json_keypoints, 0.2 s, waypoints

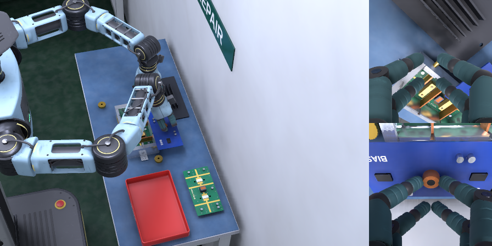R 570 -60 886, 31 1 -95, -1 100 0, 17, tips 18 -16 131, 19 17 131, -19 9 129, -19 -8 128. L 533 85 885, 1 0 -100, 69 -72 0, 15, tips 19 15 131, 19 -16 131, -19 -16 131, -19 16 131. Base. Camera 254 -1244 2349, 19 61 -77, 96 -26 3
{"right": {"points": [532.0, -61.2, 999.8, 569.8, -78.8, 885.8, 569.3, -41.8, 885.9], "thumb": [18.3, -15.8, 130.9], "index": [18.6, 17.4, 130.9], "middle": [-18.6, 8.5, 128.6], "ring": [-18.6, -7.7, 128.4]}, "left": {"points": [532.2, 84.0, 1004.8, 545.4, 72.0, 884.8, 521.4, 97.2, 884.7], "thumb": [18.5, 15.5, 130.7], "index": [18.6, -15.6, 130.8], "middle": [-18.6, -15.7, 130.9], "ring": [-18.6, 15.5, 130.9]}, "base": [0.0, 0.0, 0.000]}

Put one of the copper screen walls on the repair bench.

{"right": {"points": [576.7, -88.0, 965.8, 615.4, -98.4, 852.1, 615.1, -76.2, 852.2], "thumb": [18.3, -10.9, 129.5], "index": [18.6, 8.8, 128.0], "middle": [-18.6, 8.0, 128.5], "ring": [-18.6, -6.7, 128.1]}, "left": {"points": [487.7, 61.3, 999.2, 491.2, 49.3, 879.1, 484.6, 73.7, 879.2], "thumb": [18.5, 10.4, 129.7], "index": [18.6, -8.6, 128.8], "middle": [-18.6, -8.7, 128.8], "ring": [-18.6, 8.5, 128.9]}}
